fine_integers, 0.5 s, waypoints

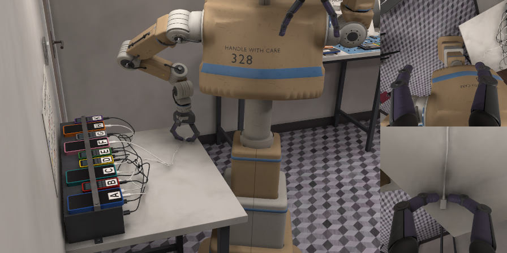R -99 -297 -2, -3 0 -100, -19 -98 0, 14, tips 0 -16 130, 0 15 131. L 254 124 559, 0 0 -100, 0 -100 0, 126, tips 0 75 146, 0 -74 147. Base. Camera 1510 -17 870, -89 -14 -44, -15 99 -2
-9889,-29671,-157,-31261,3023,475,1391,0,-1566,12992,0,1485,13055,25426,12420,55908,31413,0,-23,12610,0,7456,14602,0,-7402,14656,0,0,0

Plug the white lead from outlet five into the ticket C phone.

-9868,-29660,-175,-31256,3018,485,0,0,-871,12986,0,515,13050,25426,12420,55907,31401,0,-29,12610,0,7456,14602,0,-7402,14656,8,-17,0
